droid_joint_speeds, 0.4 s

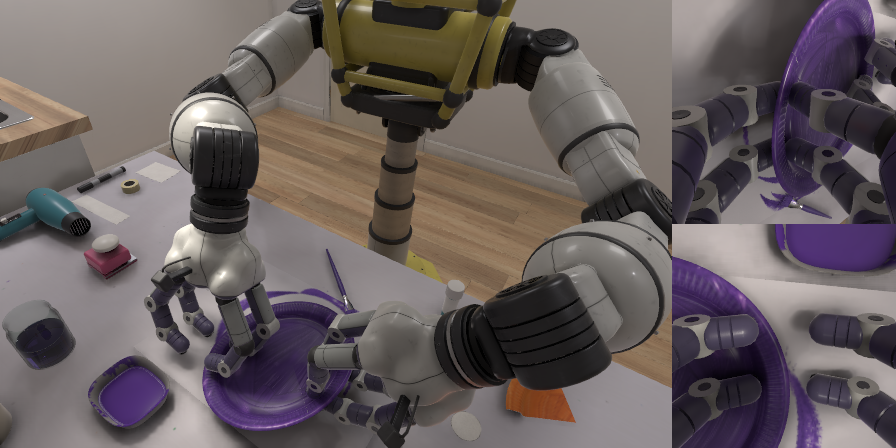R joints 78 -2 -63 55 -131 91 -44, 948 39 13, 33 1 -94, 4 -100 0, 40, tips 29 -32 211, 29 33 210, -29 33 211, -29 -34 211. L joints 70 31 -49 62 -84 89 -63, 903 260 47, 3 -64 -77, 4 -76 64, 0, tips 29 14 234, 29 -7 234, -29 -9 234, -29 12 234. Torso joints 466. Camera 1199 421 610, -69 -38 -61, -50 86 2

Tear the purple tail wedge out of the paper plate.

[0.00, 0.00, 0.00, -0.01, 0.00, -0.01, 0.00, 0.80, 0.000, 0.000, 0.000, 0.000, 0.000, 0.000, 0.000, 0.000, 0.000, 0.000, 0.001, 0.001, 0.00, 0.01, 0.00, 0.00, 0.00, 0.01, -0.01, 1.00, 0.000, -0.017, -0.007, 0.000, 0.015, -0.009, 0.000, 0.015, -0.009, 0.000, -0.017, -0.009, 0.000]
